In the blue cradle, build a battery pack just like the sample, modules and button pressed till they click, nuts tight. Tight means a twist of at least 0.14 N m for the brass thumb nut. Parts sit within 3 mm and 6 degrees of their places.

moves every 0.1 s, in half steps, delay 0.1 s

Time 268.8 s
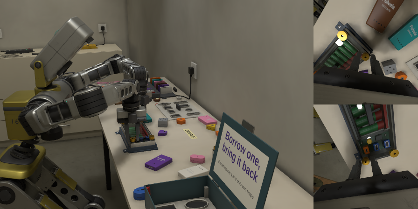C518 R470648592500600500593500538028e445587524 L475648647500600500548500588028e446595713

R500500500500384500500 L500500500500384500500
R500500500500384500500e506516498 L500500500500384500500e494486500
R500500500500384500500 L500500500500384500500
R500500500500384500500 L500500500500384500500
R500502500500384500500e504514500 L502500500500382500500e494482498
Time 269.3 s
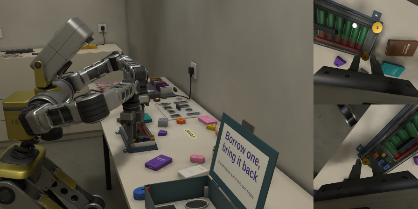C518 R470648592500600500510500600028e446593523 L475648647500600500445500584028e445591713

R500500500500388500500 L500500500500386500500
R500498500500408500500 L498498500500408500500
R500500500500434500500 L500500500500434500500
R500502500500464498500 L500500500500464500500
hold
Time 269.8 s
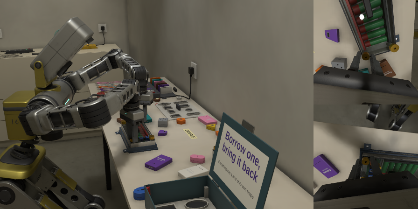C518 R469648592500600500442500581028e447595523 L475648647500600500403500526028e444588712

R500500500500498500500
hold
hold
R500500500500524500484 L500500500500524500483
R500500500500552500500e498488502 L500500500500552500500e500502502
R500500500500582500500 L500500500500582500500
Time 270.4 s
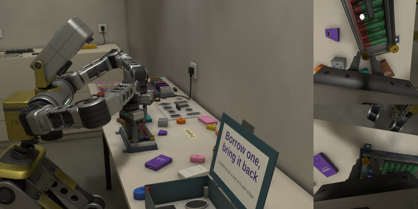C518 R469649592500600500445500584021e447595523 L475648647500600500405500531021e444589712

R500500500500604500500 L500500500500604500500
R500500500500614500500e496482504 L500500500500614500500e504516504
R500500500500616500500 L500500500500616500500
R500500500500618500500 L500500502500616500500
R500500500500618500500e494480504 L500500502500616500500e502512504
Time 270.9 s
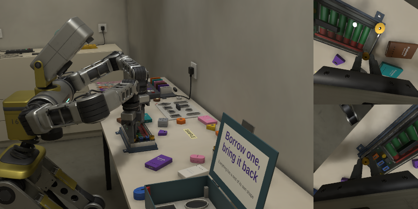C518 R469649592500600500535500594021e446591524 L475648647500600500468500595021e445592713

R500500500500616500500 L500500502500616500500
R500500500500616500500 L500500502500618500500
R500500500500616500500e492480504 L500500502500618500500e504512502
R500500500502616500500 L500500502500616500500
R500500500502616500500 L500500504500616500500
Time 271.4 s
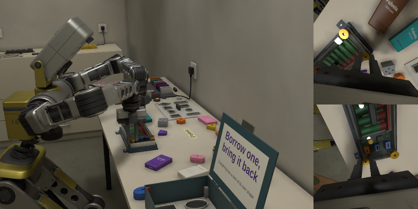C518 R469649592500600500599500512021e445586525 L475648647500600500570500572021e446596713

R500500500500616500500e492476506 L500500504500616500500e502510502
R500500500500618500500 L500500504500616500500
R500500500500614500500 L500500504502612500500
R500498500500592500500 L500500504502592500500
R500498500500566500500e494482508 L502500504502566500500e498500498
